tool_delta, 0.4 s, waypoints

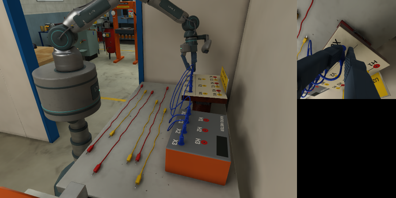R 248 347 1030, 9 97 -24, 99 -5 16, 10. Base. Camera 532, -1 46 89, 100 2 0

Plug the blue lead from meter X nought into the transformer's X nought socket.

R506497523500501500490 B500500500
